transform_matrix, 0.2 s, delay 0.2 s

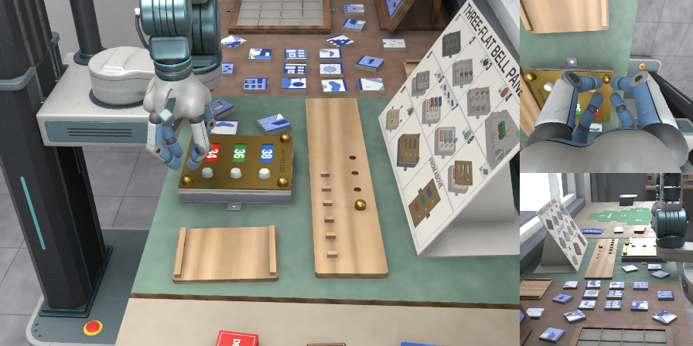R 246 -310 95, 0 0 -100, -73 68 0, 25, tips 0 -22 157, 21 0 157, 0 23 158, -22 0 157. Base. Camera 455 -1210 725, -7 80 -59, 100 7 -3
matrix: -0.685 -0.729 0.005 0.246 -0.729 0.685 -0.002 -0.310 -0.002 -0.004 -1.000 0.095; gripper: 0.025; thumb: 0.000 -0.022 0.157; index: 0.021 0.000 0.157; middle: 0.000 0.023 0.158; ring: -0.022 0.000 0.157
base: 0.000 0.000 0.000

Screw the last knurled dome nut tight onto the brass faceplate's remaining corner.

matrix: -0.684 -0.729 0.006 0.245 -0.729 0.684 -0.002 -0.309 -0.003 -0.005 -1.000 0.095; gripper: 0.026; index: 0.022 0.000 0.157
base: -0.035 -0.002 0.093
